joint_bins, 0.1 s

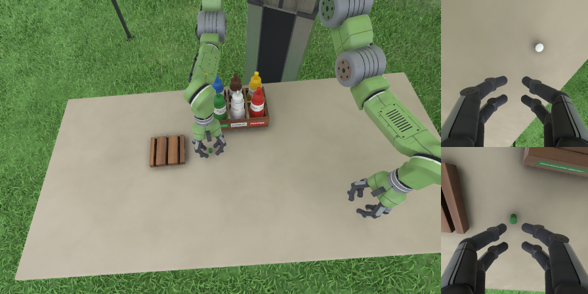R joints -22 -3 36 66 151 105 37, 513 -7 808, 16 14 -98, -66 75 0, 24, tips 18 -20 146, 18 20 146, -18 20 146, -18 -20 146. L joints 43 14 33 49 153 117 -33, 480 501 832, 15 -15 -98, 66 75 -1, 24, tips 19 20 147, 18 -20 146, -18 -20 147, -18 20 147. Torso joints 748. Base. Camera 841 251 1595, -40 -26 -88, -46 88 -5

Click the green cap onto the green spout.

128 128 128 128 128 128 128 50 128 128 128 128 128 128 128 128 128 128 128 128 133 142 117 117 133 117 129 48 128 128 128 128 128 128 128 128 128 128 128 128 128 128 128 128
